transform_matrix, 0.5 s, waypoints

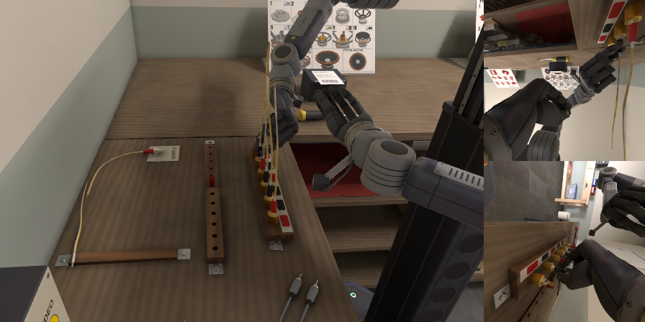R 304 -133 66, 70 36 -61, -46 89 0, 2, tips 15 35 125, 16 57 126, 7 45 63, -10 42 56, -22 42 51. L 196 -106 196, 34 -82 46, 48 57 66, 0, tips 15 -41 123, 22 -51 126, 4 -50 125, -12 -51 122, -27 -53 109. Base. Camera 466 542 493, -14 -82 -56, -99 15 3
right matrix: -0.544 -0.456 0.704 0.304 -0.275 0.890 0.363 -0.133 -0.793 0.004 -0.610 0.066; gripper: 0.002; thumb: 0.015 0.035 0.125; index: 0.016 0.057 0.126; middle: 0.007 0.045 0.063; ring: -0.010 0.042 0.056; little: -0.022 0.042 0.051
left matrix: 0.810 0.481 0.336 0.196 0.001 0.572 -0.820 -0.106 -0.587 0.664 0.463 0.196; gripper: 0.000; thumb: 0.015 -0.041 0.123; index: 0.022 -0.051 0.126; middle: 0.004 -0.050 0.125; ring: -0.012 -0.051 0.122; little: -0.027 -0.053 0.109
base: 0.000 0.000 0.000

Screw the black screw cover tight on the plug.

right matrix: -0.107 -0.984 0.140 0.309 -0.604 0.176 0.777 -0.136 -0.790 -0.002 -0.613 0.065; gripper: 0.010; thumb: 0.015 0.030 0.124; index: 0.015 0.065 0.125; middle: 0.007 0.044 0.068; ring: -0.010 0.042 0.059; little: -0.021 0.040 0.054
left matrix: 0.809 0.482 0.337 0.198 0.000 0.573 -0.820 -0.106 -0.588 0.663 0.463 0.196; thumb: 0.015 -0.044 0.123; index: 0.021 -0.048 0.125; middle: 0.005 -0.049 0.124
